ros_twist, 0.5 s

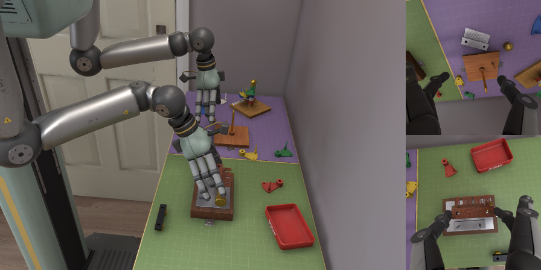R 453 -56 110, 51 -1 -86, 0 -100 1, 77, tips 0 -50 145, 23 89 140, 0 45 146, -23 78 145. L 424 248 132, 20 -1 -98, 20 98 4, 92, tips 0 56 145, 23 -102 129, 0 -54 147, -23 -102 129. Base. Camera 465 -706 666, -7 83 -56, 99 10 3

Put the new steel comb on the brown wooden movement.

right_twist: {linear: {x: 0.198, y: -0.087, z: -0.027}, angular: {x: -0.01, y: 0.00, z: -0.08}}
right_gripper: {position: 0.063}
right_thumb: {thumb_x: 0.000, thumb_y: 0.000, thumb_z: 0.000}
right_index: {index_x: 0.000, index_y: 0.000, index_z: 0.000}
right_middle: {middle_x: 0.000, middle_y: 0.000, middle_z: 0.000}
right_ring: {ring_x: 0.000, ring_y: 0.000, ring_z: 0.000}
left_twist: {linear: {x: -0.026, y: 0.018, z: -0.110}, angular: {x: 0.03, y: 0.30, z: -0.14}}
left_gripper: {position: 0.093}
left_thumb: {thumb_x: 0.000, thumb_y: 0.000, thumb_z: 0.000}
left_index: {index_x: 0.000, index_y: 0.000, index_z: 0.000}
left_middle: {middle_x: 0.000, middle_y: 0.000, middle_z: 0.000}
left_ring: {ring_x: 0.000, ring_y: 0.000, ring_z: 0.000}
cmd_vel: {linear: {x: 0.000, y: 0.000}, angular: {z: 0.000}}
